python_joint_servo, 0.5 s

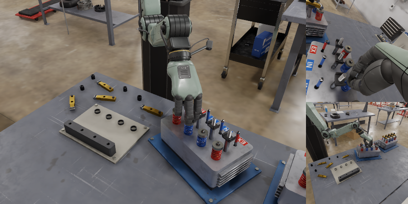R joints -42 23 96 -4 -78 7, 553 443 172, 4 6 -100, 82 57 6, 4, tips 19 44 149, 31 67 150, 8 67 149, -13 49 80. Torso joints 758. Base. Camera 1146 661 703, -69 -40 -61, -50 87 -1
arm.servo_j([-0.739, 0.396, 1.673, -0.062, -1.361, 0.129])
arm.gripper.move(0.004)
arm.move_thumb(0.019, 0.044, 0.149)
arm.move_index(0.031, 0.067, 0.150)
arm.move_middle(0.008, 0.067, 0.149)
arm.move_ring(-0.013, 0.049, 0.080)
torso.move(0.758)
base.move(0.000, 0.000, 0.000)

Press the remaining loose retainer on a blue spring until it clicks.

arm.servo_j([-0.739, 0.387, 1.615, -0.062, -1.308, 0.132])
arm.gripper.move(0.005)
arm.move_thumb(0.019, 0.045, 0.149)
arm.move_index(0.031, 0.069, 0.150)
arm.move_middle(0.008, 0.068, 0.151)
arm.move_ring(-0.013, 0.048, 0.081)
torso.move(0.757)
